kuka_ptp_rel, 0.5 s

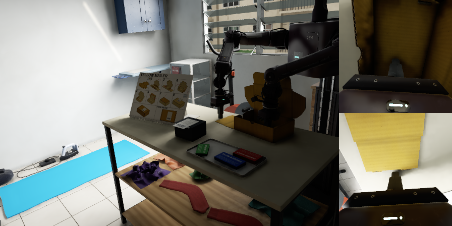R joints 98 29 -124 85 -60 10 40, 530 -182 812, 1 0 -100, 96 27 1, 0. L joints 95 37 -116 103 -60 1 81, 450 126 816, 0 -13 -99, -96 -27 3, 0. Torso joints 701. Base. Camera 1217 1077 1337, -27 -91 -32, -95 31 -9

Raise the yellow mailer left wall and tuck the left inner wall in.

R: PTP_REL {A1 -0.13, A2 -0.91, A3 0.72, A4 0.42, A5 -0.49, A6 -0.32, A7 1.27}
R: GRIP(0.3)
L: GRIP(0.2)
SET_base({forward 0.0, left -0.1, turn_left -0.04})
